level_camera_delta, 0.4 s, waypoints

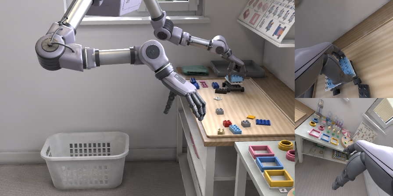R 113 477 1188, 0 100 0, 95 0 -31, 96, tips 15 -12 123, 26 105 124, 5 106 125, -16 106 122, -40 102 103. L 489 642 2106, 0 100 -1, -99 0 -12, 57, tips 15 -10 124, 24 -82 125, 5 -82 125, -12 -43 56, -28 -40 51. Base. Camera 732, 0 34 94, 100 1 0

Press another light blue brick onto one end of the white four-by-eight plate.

R500500500 L501507501500500500485t505456487i498524495m500522494r500500500l500500500 B500500500
